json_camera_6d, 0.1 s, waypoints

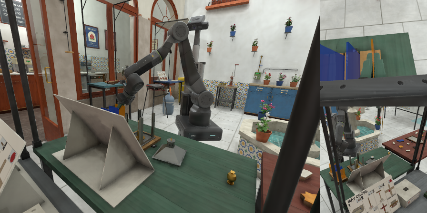R -262 7 937, -56 63 54, 56 -19 80, 2. Camera 1192, 4 -96 -26
{"arm": {"position": [-0.262, 0.007, 0.937], "rotation": [-0.607, -0.756, 0.246, 0.563, -0.190, 0.805], "gripper": 0.002}}

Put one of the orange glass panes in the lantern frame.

{"arm": {"position": [-0.258, -0.030, 0.925], "rotation": [-0.601, -0.764, 0.235, 0.560, -0.192, 0.806], "gripper": 0.000}}
